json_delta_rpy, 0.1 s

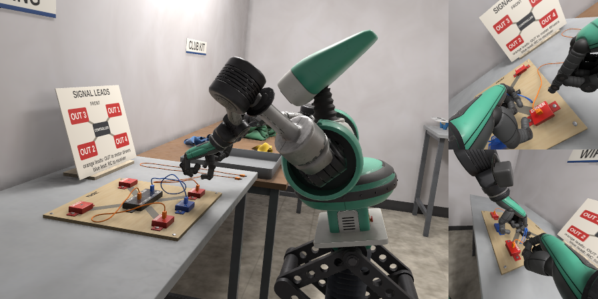R 409 -81 82, -8 41 -91, 69 68 25, 0, tips 26 80 92, 20 103 125, 6 43 75, -10 40 66, -22 39 59. L 444 43 67, 5 -9 -99, -100 -2 -5, 12, tips 17 -28 106, 17 -66 108, 6 -44 74, -10 -40 66, -21 -39 60. Base. Camera 46 1324 419, 24 -95 -19, -96 -26 8

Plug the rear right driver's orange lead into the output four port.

{"right": {"position": {"x": 3.2, "y": -2.5, "z": 1.0}, "rotation": {"roll": -0.5, "pitch": 0.1, "yaw": -1.5}, "thumb": {"thumb_x": -2.4, "thumb_y": -12.3, "thumb_z": 8.8}, "index": {"index_x": -4.9, "index_y": 4.2, "index_z": -1.4}}, "left": {"position": {"x": 0.1, "y": 0.1, "z": 2.0}, "rotation": {"roll": -0.5, "pitch": 0.6, "yaw": 1.0}, "grip": 0.13}}
